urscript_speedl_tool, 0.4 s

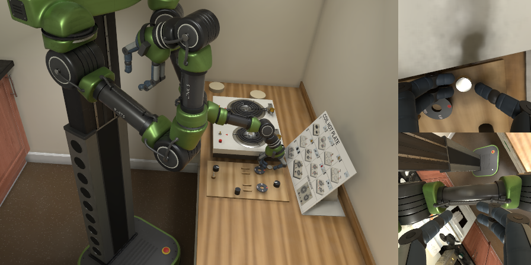R -129 452 796, -40 88 24, 75 47 -47, 40, tips 0 -29 145, 12 28 146, -12 28 146. L 421 1180 1250, -3 100 1, 94 3 -35, 29, tips 0 23 129, 12 -23 131, -12 -23 131. Base. Camera 2049, 4 62 79, 100 -6 0

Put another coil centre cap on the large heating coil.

speedl(in_tool([0.000, 0.000, 0.000, 0.00, 0.00, 0.00]), a=5) # right
rq_move(174) # right
set_thumb([0.000, 0.000, 0.000]) # right
set_index([0.000, 0.000, 0.000]) # right
set_middle([0.000, 0.000, 0.000]) # right
speedl(in_tool([0.000, 0.000, 0.000, 0.00, 0.00, 0.00]), a=5) # left
rq_move(212) # left
set_thumb([0.000, -0.011, 0.001]) # left
set_index([0.000, 0.012, 0.000]) # left
set_middle([0.000, 0.012, 0.000]) # left
set_base([0.000, 0.000, 0.000])
